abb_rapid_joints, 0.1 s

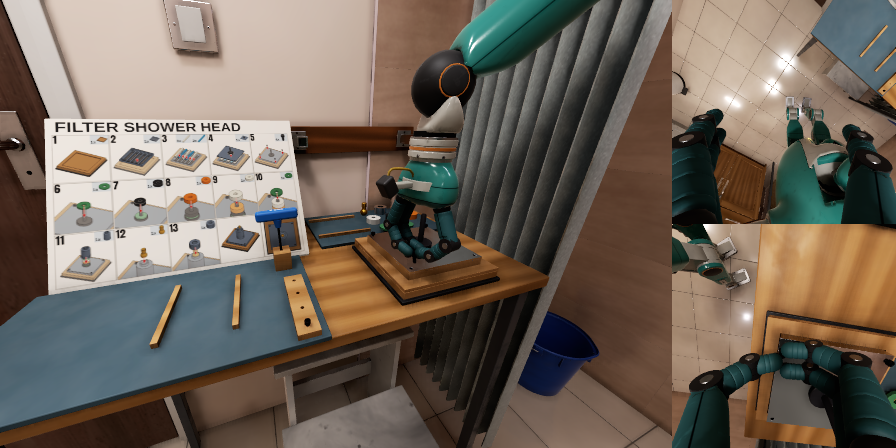R joints 10 116 -27 132 92 -50 58, 274 -409 64, 1 2 -100, 94 -34 0, 0, tips 0 -10 129, 12 5 131, -12 3 130. L joints 123 76 -68 115 -54 104 -17, 342 185 389, 0 0 -100, 0 -100 0, 126, tips 0 75 145, 12 -74 147, -12 -74 147. Torso joints 465. Base. Head -52 22. Camera 165 -72 252, 58 -73 -37, -78 -62 0
T_ROB_R: MoveAbsJ [9.7,115.7,-26.8,131.8,91.9,-49.8,58.3], vmax, fine, tool0;
T_ROB_R: g_MoveTo 0.0;
T_ROB_R: Set_thumb [0.0,-10.1,128.8];
T_ROB_R: Set_index [11.5,5.5,130.8];
T_ROB_R: Set_middle [-11.5,2.9,129.6];
T_ROB_L: MoveAbsJ [123.0,75.6,-67.5,114.8,-53.8,104.1,-17.1], vmax, fine, tool0;
T_ROB_L: g_MoveTo 126.1;
T_ROB_L: Set_thumb [0.0,75.1,145.4];
T_ROB_L: Set_index [11.5,-74.0,146.6];
T_ROB_L: Set_middle [-11.5,-74.0,146.6];
Set_torso [465.4];
Set_base [0.0,0.0,0.0];
Set_head [-51.6,21.9];

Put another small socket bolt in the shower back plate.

T_ROB_R: MoveAbsJ [9.5,114.5,-27.0,131.5,90.4,-50.3,58.6], vmax, fine, tool0;
T_ROB_R: Set_thumb [0.0,-8.2,127.9];
T_ROB_R: Set_index [11.5,1.4,128.4];
T_ROB_R: Set_middle [-11.5,2.8,129.7];
T_ROB_L: MoveAbsJ [122.9,75.7,-67.5,114.8,-53.8,104.1,-17.2], vmax, fine, tool0;
Set_base [0.0,-0.1,0.0];
